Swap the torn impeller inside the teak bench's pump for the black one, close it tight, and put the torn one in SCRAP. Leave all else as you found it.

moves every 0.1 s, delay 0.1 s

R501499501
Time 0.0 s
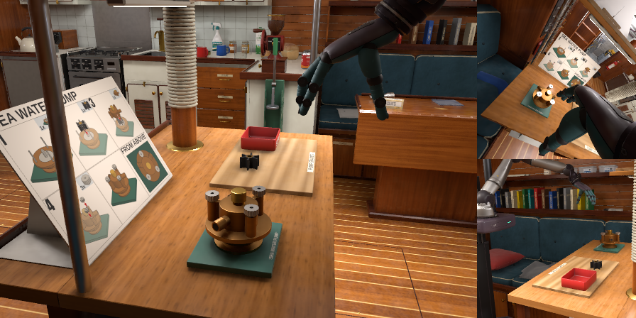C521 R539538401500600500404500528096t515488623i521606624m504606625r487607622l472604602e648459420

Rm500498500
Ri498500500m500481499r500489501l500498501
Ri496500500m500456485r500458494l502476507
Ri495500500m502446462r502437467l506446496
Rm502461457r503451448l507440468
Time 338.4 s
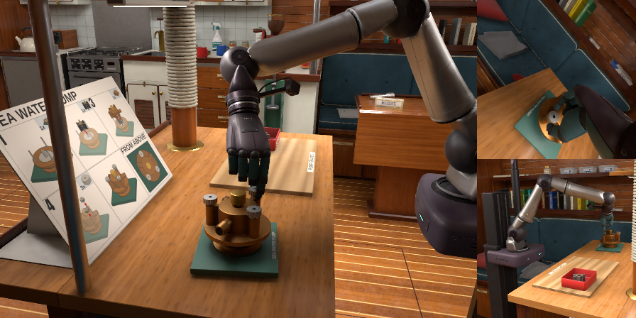C521 R508580422500600500535500406017t515525625i515569626m506543574r490540566l478539559e578507465

Rt500503499i500497499
R502500501500509500500t500507498i500495498m500500499r500500498l501501499
R502500501500541500500t500512496i501490496m500500497r500500497l501501497
R502499501500563500500t501515496i502487496
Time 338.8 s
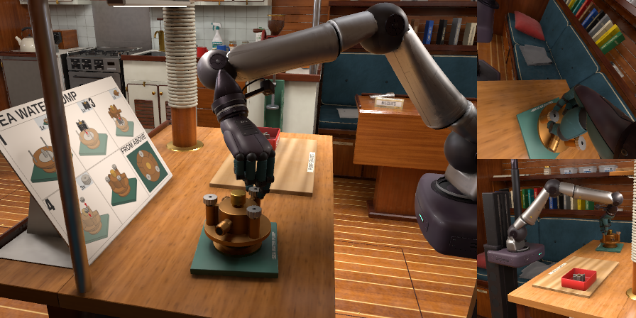C521 R508581422500600500541500409010t514529624i515563625m507543572r490540564l479539558e577508465

R501499502499571500500m500500497r500500497l501500498
R501499501499573500500t504515496i502487496m500500497r500500497l501501498
R502499502500572500500m500500497l500500498
R502498502500565501500m500500497r500500497l500500498
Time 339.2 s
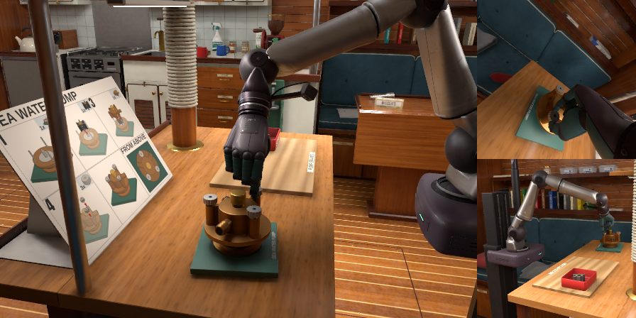C521 R508581422501600500459501409009t514530624i516563625m507543569r490540561l479540555e596496464

R502498502500557501500
R502499501500550501500m500500497r500501497l500501498
R502499501500547501500
R502499501500545501500
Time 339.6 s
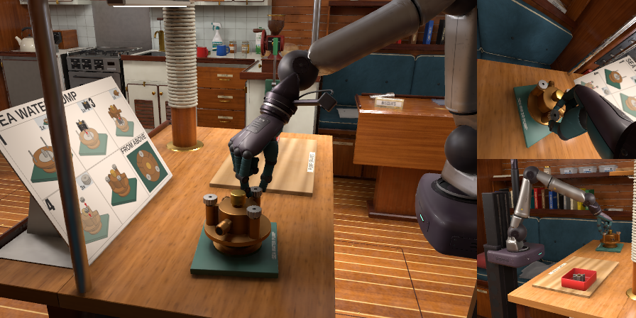C521 R508581422501600500413501451008t515531624i516564625m507544565r490541558l478541552e608491456

R502499500500543501500t503513496m500501498r500501498l500501499e521500465
R502499500500543501500
R502499500501545500500
R502498500501548500500m500501499r500502499
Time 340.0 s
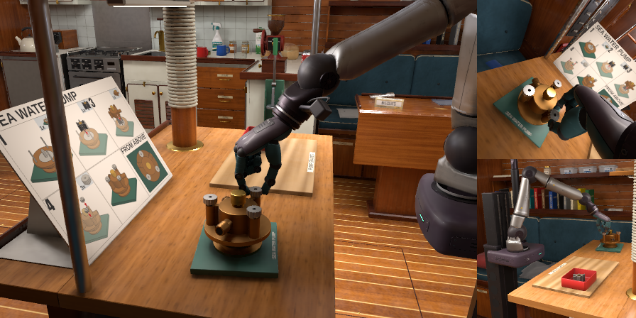C521 R508581423501600499400501501008t516531624i516565625m507545563r490542556l478542551e614492444

R502498500501552500500
R502498500501560501500
R501498500502567500500
R501498500502572500500t500512496i502485495l500500499
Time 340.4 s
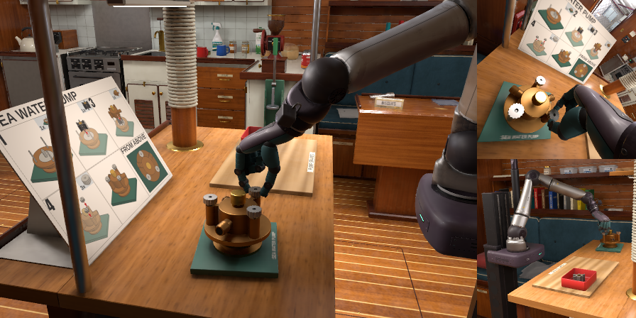C521 R508581423500600498423501564009t517531624i516564625m507545563r490543556l478542551e613499425

R501498500501573500500
R502498500501573500500
R502498499501562499500t501508498i501492498
R502498500501541499500t501501500i500499500l500500501
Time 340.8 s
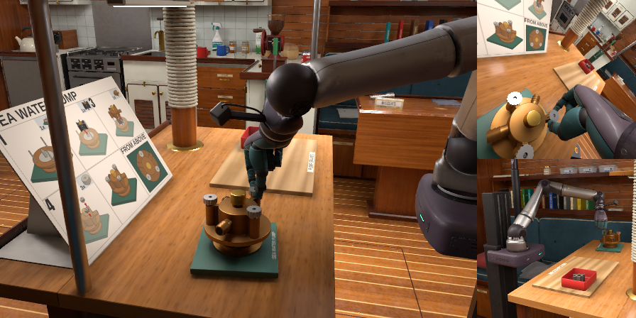C521 R508581422499600500496500600010t516530624i516564625m507545562r490543556l478542551e599515410

R502498500500520499500t501498500i500502500
Rt500496500i500504500
Rt500498500
hold
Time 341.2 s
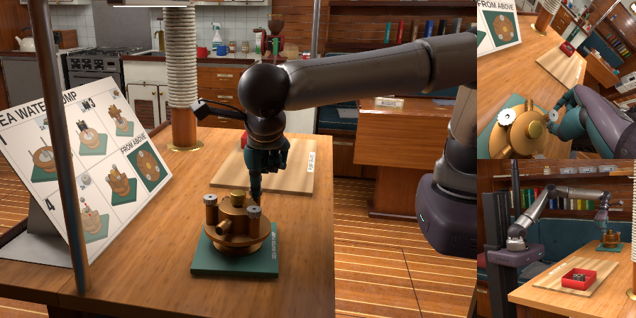C521 R509581422500600500514500599015t516526624i516568625m507545563r490543556l477542551e595518409

Rt500498500m500499505r500498503l501499503
Ri500501500m500498507r500499503
R501499501500490500500t499498500m500498507r500498506l501498505
R501499501500467500500m500500506r500499503l500500503
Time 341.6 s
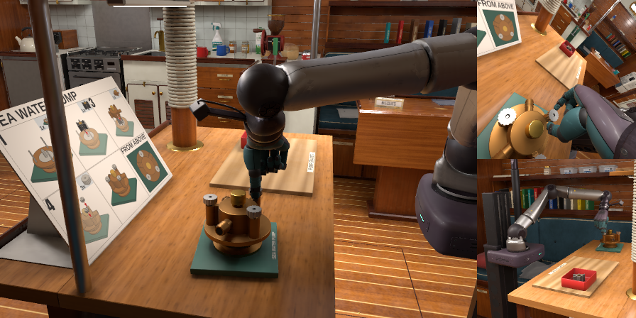C521 R508581422500600500512500599017t516525624i516569625m507543569r490542560l478540555e595518409

R501498501500445500500m499500505l500500503
R502497501500432501500m500500502r500500502e551454530
R502496501500428501500m500500502l500500502
R502496501500427501500i499500500r500500502
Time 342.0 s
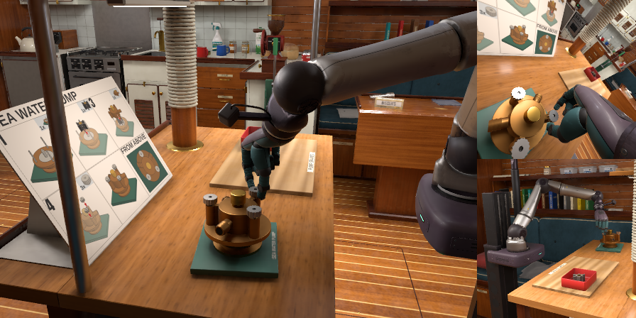C521 R508580423501600499445501583017t515524624i516569625m507543573r490541563l478540558e610504418

R501497500500430501500r500500502l501500501
R501497501500437501500r500500502l501499501
R501498500500444501500
R501498500499449501500r500499501
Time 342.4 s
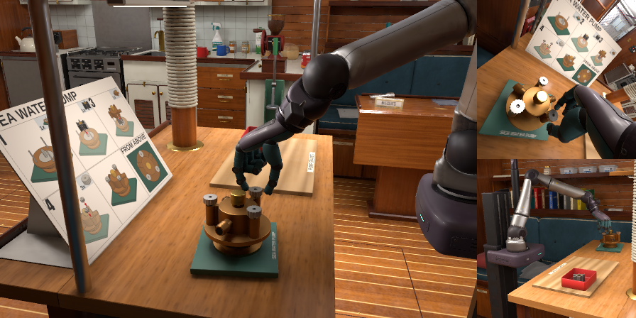C521 R508580422502600500402501521017t515524624i515570625m507543574r490541565l479539559e615493438

R501498501499453501500
R500498502499456502500
R500498502499457502500
R500498501499455501500
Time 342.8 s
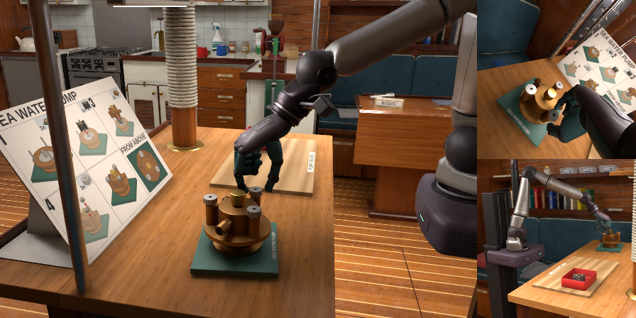C521 R508580423501600501405501468017t515524624i515570625m507543574r490540566l479539560e612491452

R500497500499454501500
R500497500499451501500
R500498500499444500500e462513518
R500499500499436500500
